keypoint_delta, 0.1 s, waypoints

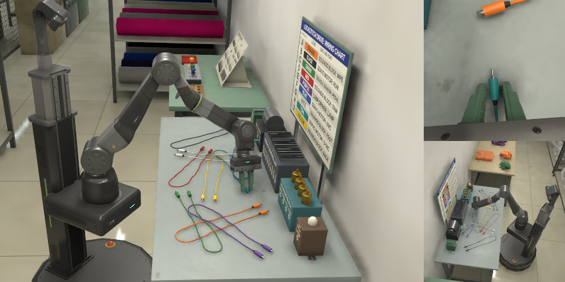R 176 906 1483, 10 95 -28, -94 0 -34, 21. Base. Camera 921, 2 43 90, 100 -5 0

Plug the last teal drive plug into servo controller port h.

R501501500479501493519501507 B500500500
